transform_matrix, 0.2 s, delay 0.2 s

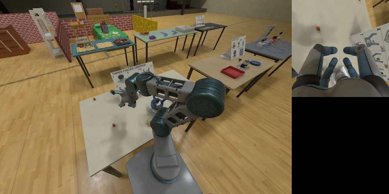R 471 76 207, 41 17 -90, 46 -89 4, 32, tips 0 -26 158, 25 0 158, 0 25 157, -25 0 158. Base. Head -24 47. Camera 14 131 722, 63 -28 -73, -40 -92 0
matrix: 0.791 0.458 0.407 0.471 0.428 -0.888 0.167 0.076 0.438 0.042 -0.898 0.207; gripper: 0.032; thumb: 0.000 -0.026 0.158; index: 0.025 0.000 0.158; middle: 0.000 0.025 0.157; ring: -0.025 0.000 0.158
base: 0.000 0.000 0.000
head: -0.412 0.812

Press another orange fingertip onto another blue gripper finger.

matrix: 0.816 0.543 0.198 0.458 0.527 -0.840 0.131 0.178 0.238 -0.003 -0.971 0.148; thumb: 0.000 -0.026 0.157; ring: -0.025 0.000 0.157
